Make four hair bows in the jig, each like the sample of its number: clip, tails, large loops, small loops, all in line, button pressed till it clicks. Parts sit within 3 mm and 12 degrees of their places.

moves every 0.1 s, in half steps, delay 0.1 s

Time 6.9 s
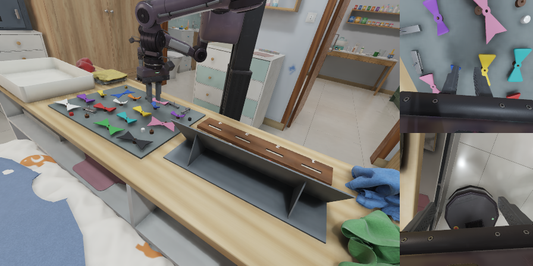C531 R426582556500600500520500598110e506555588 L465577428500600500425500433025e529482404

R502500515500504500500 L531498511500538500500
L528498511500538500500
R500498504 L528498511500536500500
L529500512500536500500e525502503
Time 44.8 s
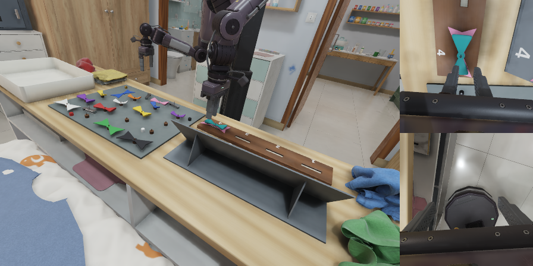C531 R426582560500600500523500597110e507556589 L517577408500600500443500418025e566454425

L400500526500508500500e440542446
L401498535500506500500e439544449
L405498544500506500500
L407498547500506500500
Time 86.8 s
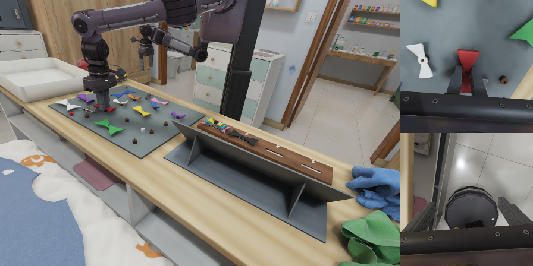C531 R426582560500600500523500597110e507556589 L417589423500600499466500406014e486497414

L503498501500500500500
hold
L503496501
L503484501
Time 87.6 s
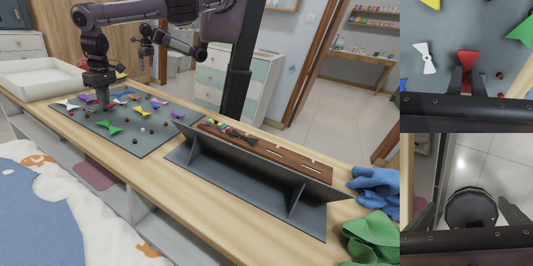C531 R426582560500600500523500597110e507556589 L417585423500600500466500406014e488494413

L596482484500506500500
L610498480502506499500
L610500480502506499500
L609500481500506500500
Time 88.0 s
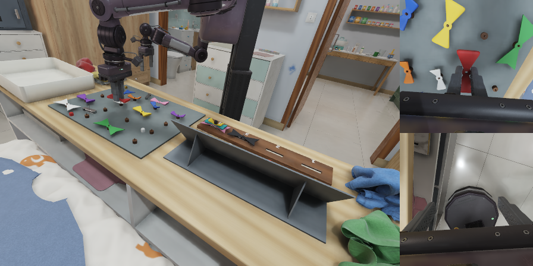C531 R426582560500600500523500597110e507556589 L433576420499600500463499407014e505487406

L609498481500506500500
L609498481500506500500
L608498479499506498500
L609498478500508500500
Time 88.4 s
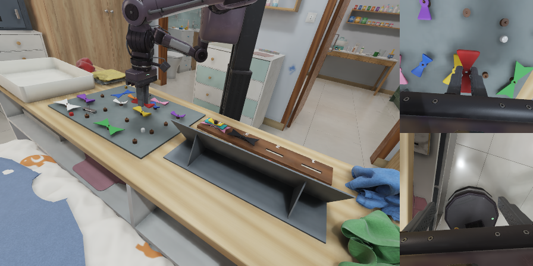C531 R426582560500600500523500597110e507556589 L460577415499600500459500409014e527479404

L609498478502508499500
L609498478502506499500
L606498477500506500500e580460537
L607498475500506500500
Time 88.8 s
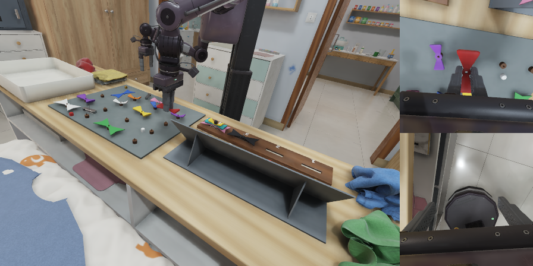C531 R426582560500600500523500597110e507556589 L483577409500600500454500411014e546469409

L607498475500506500500
L609498473500506500500
L607498475500506500500e554466548
L606498473500506500500e546474546
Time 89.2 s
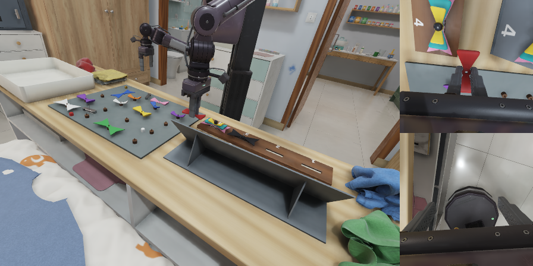C531 R426582560500600500523500597110e507556589 L507576404500600500449500414014e562459419

L607500470498506501500
L608504472500506500500e517464534
L604508474499506498500e489456516
L594514476e472458501
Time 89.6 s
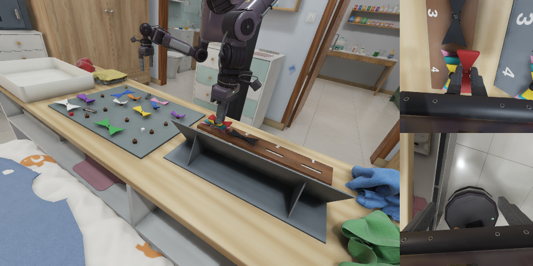C531 R426582560500600500523500597110e507556589 L527577398500600500446500416014e570452429

L580514477e469472492
L559508484e477484491
L535504492e486492492
L518500498e492496495
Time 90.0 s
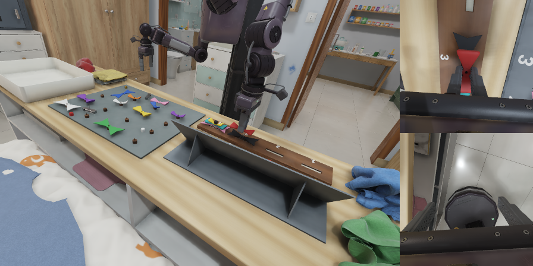C531 R426582560500600500523500597110e507556589 L547580392500600500444500417014e564445428

hold
hold
hold
L500506500
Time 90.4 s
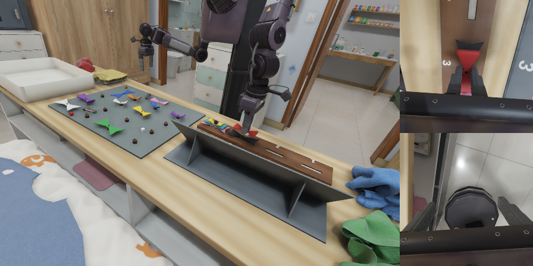C531 R426582560500600500523500597110e507555589 L549580392501600500444500417014e563445428

L498512501501502502500
L499512503
L501510502
L503510501
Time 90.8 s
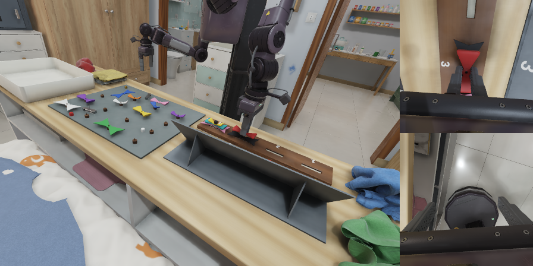C531 R426582560500600500523500597110e507555589 L549583392500600500443500418014e563446427

L501510502
L501508502
L502506503
L504504502
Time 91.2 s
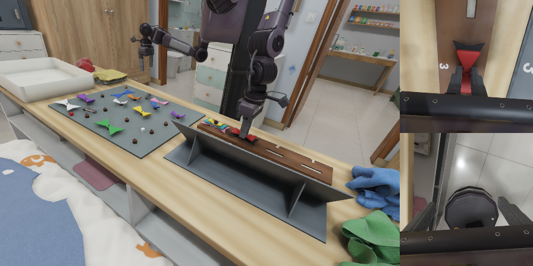C531 R426582560500600500523500597110e507555589 L549585392500600500444500417014e563448425

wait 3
L501498502500500500511
hold
hold
L501498502
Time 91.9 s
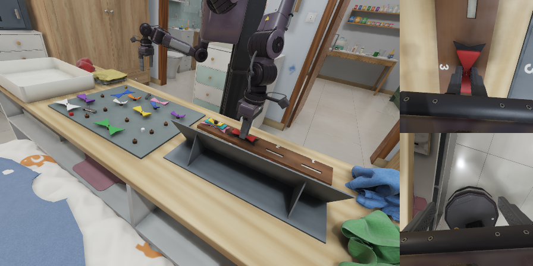C531 R426582560500600500523500597110e507555589 L549585392500600500443500417014e563449425

hold
hold
L501490502
L501472502
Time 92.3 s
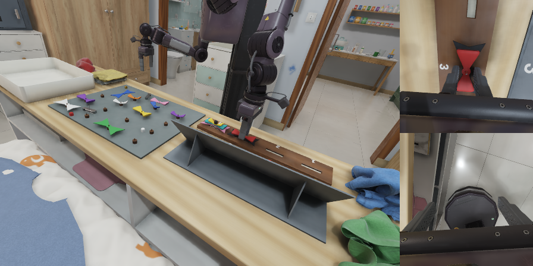C531 R426582560500600500523500597110e507555589 L549585392500600500443500417025e563449425

L485460507498498501500e480464510
L455458519498496501500
L425470527500494500500
L406486531500492500500
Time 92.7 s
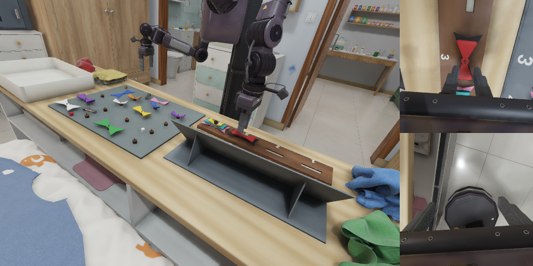C531 R426582560500600500523500597110e507556589 L544578393500600500445499417025e560442428

L398496534500492500500
L396500533500492500500
L396500533500492500500
L395498536500492500500
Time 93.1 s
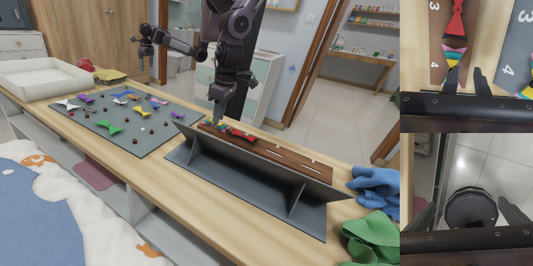C531 R426582560500600500523500597110e507556589 L522576400500600500450500413025e556444424

L395498536500492500500
L395500536501490502500
L398500541501490502500e457556459
L401498549500492500500e453562459
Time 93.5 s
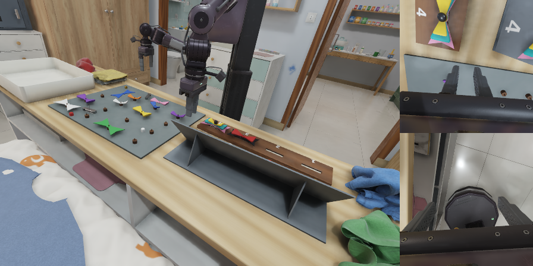C531 R426582560500600500523500597110e507556589 L498577407500600500456500410025e548452415

L404498554500492500500e445564462
L409498562500492500500
L414498569500492500500
L417498574500492500500
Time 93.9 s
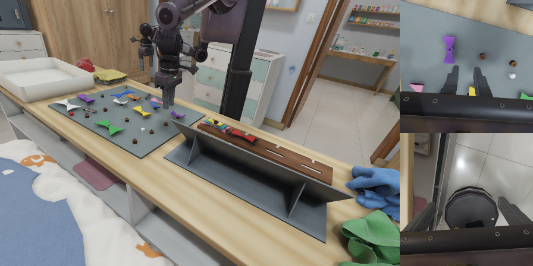C531 R426582560500600500523500597110e507556589 L477577419500600500462500408025e537465407

L419498578500492500500
L422500578500492500500
L422500578498492501500
L422498578498492501500e399570517
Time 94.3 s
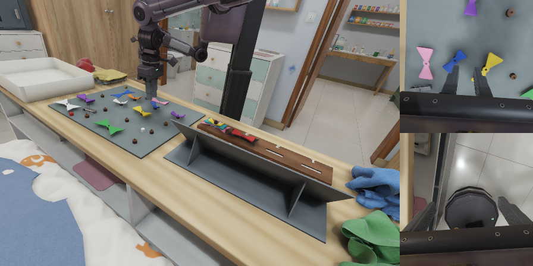C531 R426582560500600500523500597110e507556589 L458577435500600500468500405025e519482404

L424498574500494500500e402554525
L430498566500496500500e407528529
L450500551e426510526
L467496533e452502518
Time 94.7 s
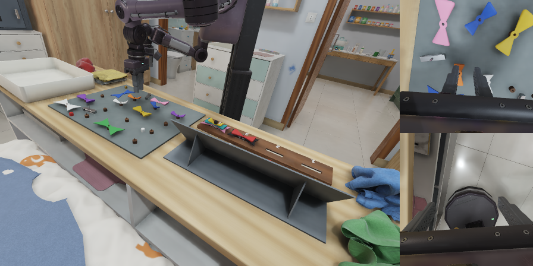C531 R426582560500600500523500597110e507555589 L443577449500600500472500404025e498494408

L486498519e474502512
L495498508e489500505
hold
hold
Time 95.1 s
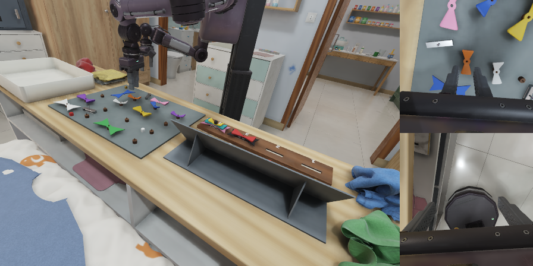C531 R426582560500600500523500597110e507555590 L437577455500600500473500404025e492494411

hold
L503516501
L502534499500498500500e494498502
L503544501
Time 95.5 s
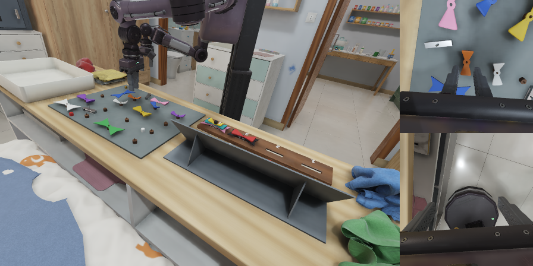C531 R426582560500600500523500597110e507556589 L436578455500600500473500404025e492495411

L500544500
L503536501
L503522501
L504508502
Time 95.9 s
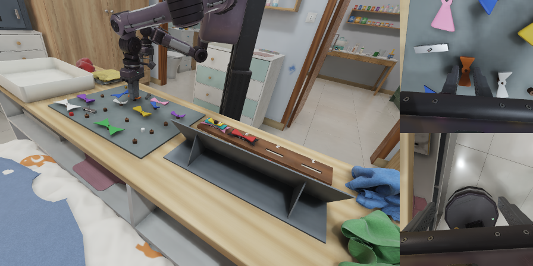C531 R426582560500600500523500597110e507556589 L436588455501600500474500404025e491496412

hold
hold
L501498502498500501492
hold
